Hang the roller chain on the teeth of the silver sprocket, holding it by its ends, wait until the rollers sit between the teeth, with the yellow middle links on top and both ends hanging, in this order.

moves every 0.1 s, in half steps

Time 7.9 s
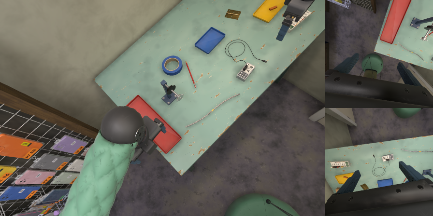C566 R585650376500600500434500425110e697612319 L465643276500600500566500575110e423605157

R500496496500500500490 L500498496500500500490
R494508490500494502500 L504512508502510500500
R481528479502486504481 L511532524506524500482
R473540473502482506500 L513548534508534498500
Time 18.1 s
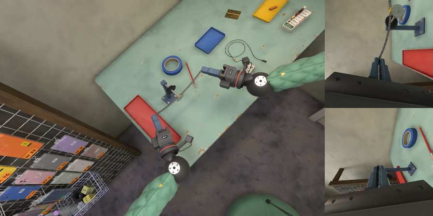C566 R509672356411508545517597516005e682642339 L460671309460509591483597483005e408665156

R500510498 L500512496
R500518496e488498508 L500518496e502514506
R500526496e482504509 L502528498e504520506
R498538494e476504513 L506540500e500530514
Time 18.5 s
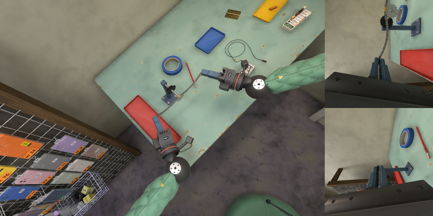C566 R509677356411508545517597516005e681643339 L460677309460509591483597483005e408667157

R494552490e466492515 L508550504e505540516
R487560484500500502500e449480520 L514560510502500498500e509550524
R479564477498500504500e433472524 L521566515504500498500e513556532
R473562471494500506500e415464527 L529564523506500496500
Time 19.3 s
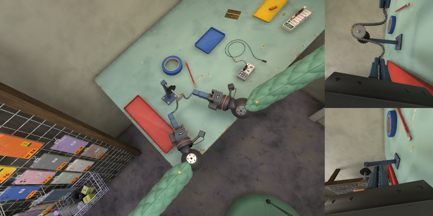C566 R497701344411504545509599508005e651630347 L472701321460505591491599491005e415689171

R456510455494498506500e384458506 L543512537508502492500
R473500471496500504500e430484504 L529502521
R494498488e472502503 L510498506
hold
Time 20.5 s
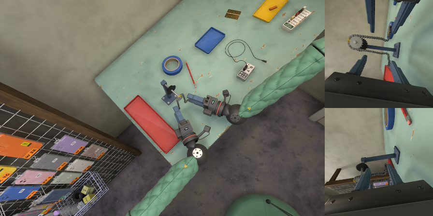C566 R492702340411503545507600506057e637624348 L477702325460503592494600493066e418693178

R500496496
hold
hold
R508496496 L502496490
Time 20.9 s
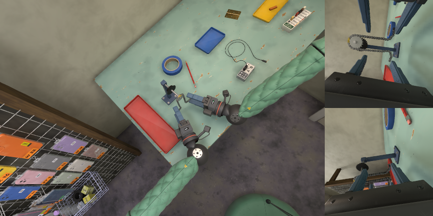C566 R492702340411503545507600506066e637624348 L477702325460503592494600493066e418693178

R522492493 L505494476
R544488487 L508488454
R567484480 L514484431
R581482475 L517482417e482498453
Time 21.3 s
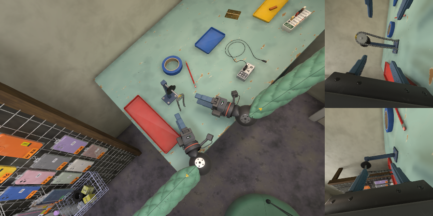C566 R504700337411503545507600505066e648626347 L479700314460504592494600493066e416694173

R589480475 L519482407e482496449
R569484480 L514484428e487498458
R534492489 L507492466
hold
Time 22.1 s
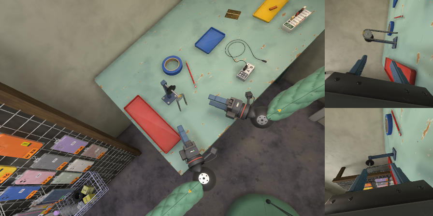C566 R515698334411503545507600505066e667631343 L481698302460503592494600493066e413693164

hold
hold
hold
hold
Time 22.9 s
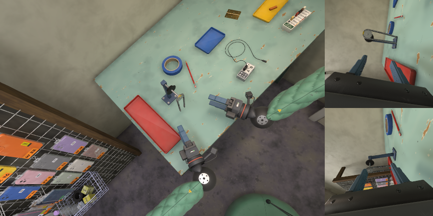C566 R515698334411503545507600506066e667631343 L481698302460503592494600493066e413693164

hold
hold
hold
hold
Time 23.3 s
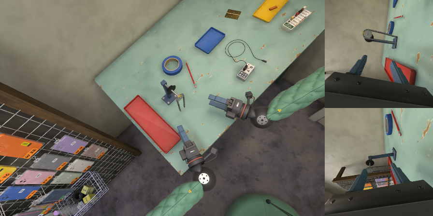C566 R515698334411503545507600506066e667631343 L481698302460503592494600493066e413693164

hold
hold
hold
hold
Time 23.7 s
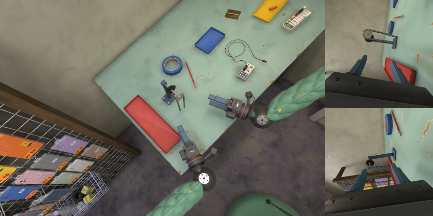C566 R515698334411503545507600506066e667631343 L481698302460503592494600493066e413693164

hold
hold
hold
hold
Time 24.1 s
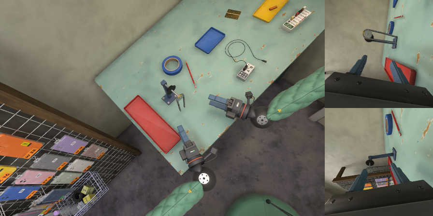C566 R515698334411503545507600506066e667631343 L481698302460503592494600493066e413693164

hold
hold
hold
hold
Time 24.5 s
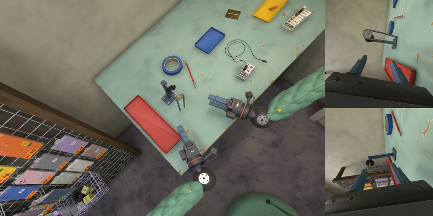C566 R515698334411503545507600506066e667631343 L481698302460503592494600493066e413693164

hold
hold
hold
hold
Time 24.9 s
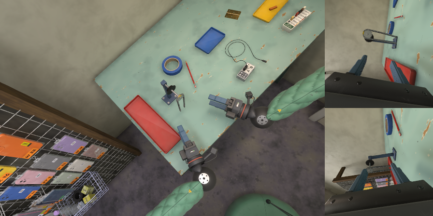C566 R515698334411503545507600506066e667631343 L481698302460503592494600493066e413693164

hold
hold
hold
hold
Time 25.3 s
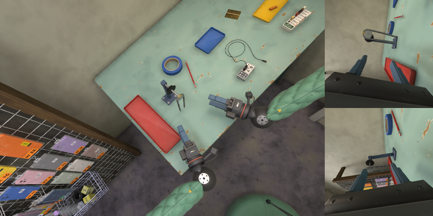C566 R515698334411503545507600506066e667631343 L481698302460503592494600493066e413693164

hold
hold
hold
hold
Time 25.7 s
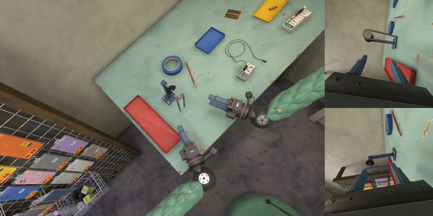C566 R515698334411503545507600506066e667631343 L481698302460503592494600493066e413693164

hold
hold
hold
hold
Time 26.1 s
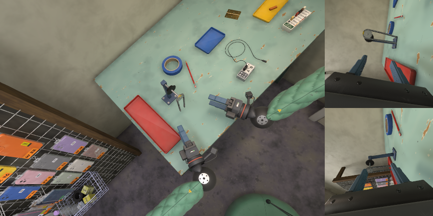C566 R515698334411503545507600506066e667631343 L481698302460503592494600493066e413693164

hold
hold
hold
hold
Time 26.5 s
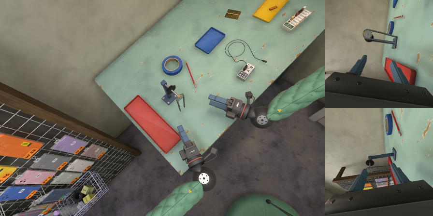C566 R515698334411503545507600506066e667631343 L481698302460503592494600493066e413693164

done
